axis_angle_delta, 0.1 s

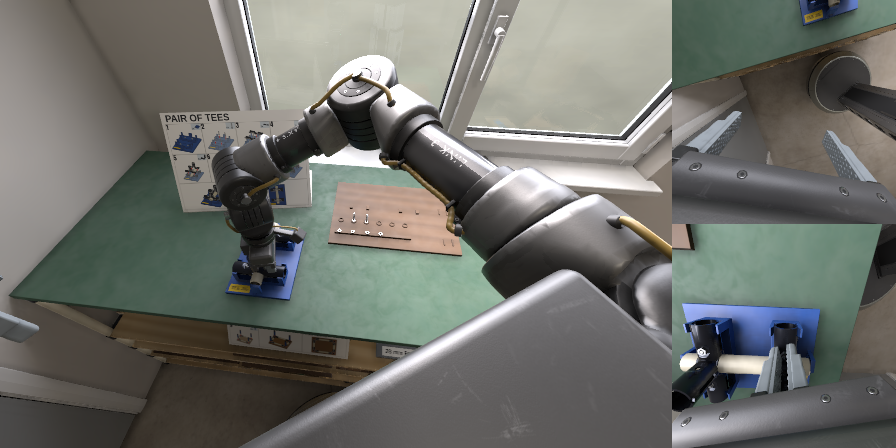R 496 -31 77, 0 0 -100, -96 28 0, 10. L 420 291 334, 0 0 -100, -87 -50 0, 110. Base. Camera 119 -32 655, 57 -27 -77, -43 -90 0

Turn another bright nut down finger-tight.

right position: -0.3 0.1 0.0; rotation: 0.00 0.00 -1.00 31.0; gripper: 0.9
left position: 0.0 0.0 0.0
base: 0.0 0.0 0.0
